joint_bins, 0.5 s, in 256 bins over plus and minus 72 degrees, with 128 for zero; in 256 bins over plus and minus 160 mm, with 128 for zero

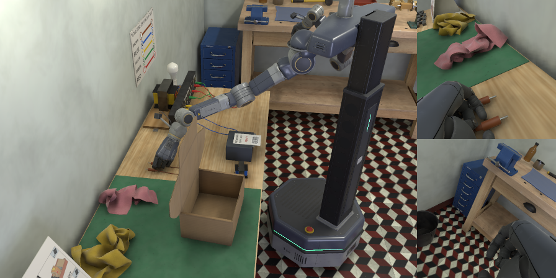R joints 53 43 -44 123 20 -114 50, 451 -300 194, 13 17 -98, 78 -62 -1, 9, tips 18 30 107, 18 64 108, 6 43 74, -10 40 66, -22 40 59. L joints 41 54 54 45 -56 -44 59, 365 795 1, 37 21 -91, 50 -87 0, 9, tips 17 -30 106, 18 -64 108, 6 -43 74, -10 -40 66, -22 -39 60. Torso joints 556. Base. Camera -757 1614 1089, 58 -58 -57, -72 -70 -1

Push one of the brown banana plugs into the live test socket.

128 128 128 128 128 128 128 25 128 128 128 128 128 128 128 128 128 128 128 128 128 128 128 129 127 128 126 127 129 130 23 128 128 128 128 128 128 128 128 128 128 128 128 128 128 128 128 128 128 128
